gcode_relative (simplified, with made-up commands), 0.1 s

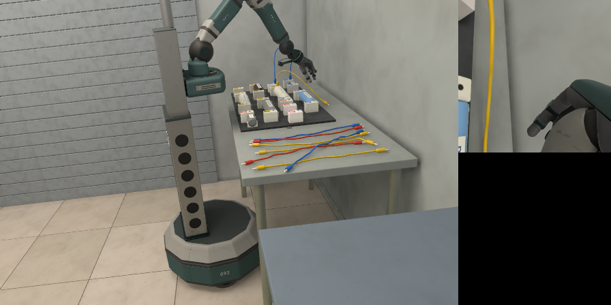R 650 91 941, 29 -28 -92, 82 57 9, 14, tips 15 26 124, 15 67 125, 6 43 74. Base. Camera -169 -1700 1371, 16 91 -39, 97 -22 -10

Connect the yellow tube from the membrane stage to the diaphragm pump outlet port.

G91 G1 X9.8 Y-9.2 Z-14.5 A0.6 B1.2 C-1.9 S13.5
